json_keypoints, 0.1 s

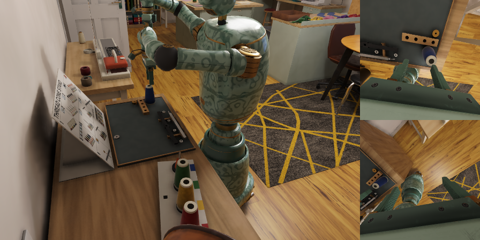R 360 -385 295, 0 0 -100, -34 -94 0, 110. L 415 -72 158, 0 0 -100, 2 -100 0, 58. Base. Camera 581 1083 666, -23 -81 -54, -96 26 1
{"right": {"points": [360.2, -384.7, 414.7, 382.3, -324.0, 294.5, 337.6, -446.1, 294.9]}, "left": {"points": [415.2, -72.0, 278.0, 415.6, -110.5, 157.9, 413.7, -32.9, 158.1]}, "base": [0.0, 0.0, 0.000]}

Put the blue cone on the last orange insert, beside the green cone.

{"right": {"points": [360.1, -384.7, 414.8, 382.2, -323.8, 294.7, 337.5, -445.9, 294.9]}, "left": {"points": [416.1, -99.3, 268.5, 416.8, -139.0, 148.8, 415.5, -61.3, 148.2]}, "base": [0.0, -0.1, 0.000]}
